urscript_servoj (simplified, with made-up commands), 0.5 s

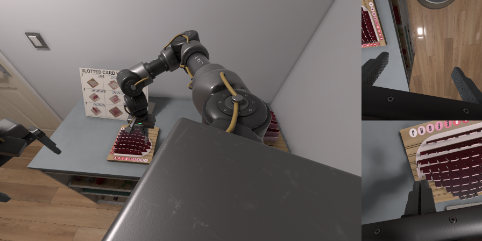R joints 84 60 -104 115 -74 -11 -145, 416 -394 137, 0 0 -100, 94 33 0, 1. L joints 135 -12 -122 95 -44 40 -159, 454 -56 394, 0 0 -100, 0 100 0, 110. Torso joints 858. Base. Head -66 49. Camera 83 -71 731, 27 -60 -75, -91 -41 0
right: servoj([1.4608, 1.0437, -1.8152, 2.0101, -1.2884, -0.1913, -2.5317])
right: rq_move(252)
left: servoj([2.3525, -0.2008, -2.1258, 1.6579, -0.7651, 0.7020, -2.7790])
left: rq_move(0)
set_torso([0.858])
set_base([0.000, 0.000, 0.0000])
set_head([-1.1437, 0.8548])

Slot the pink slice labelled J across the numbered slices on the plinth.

right: servoj([1.4287, 1.0377, -1.8207, 1.9848, -1.2586, -0.2122, -2.5552])
right: rq_move(255)
set_base([0.000, 0.000, -0.0004])
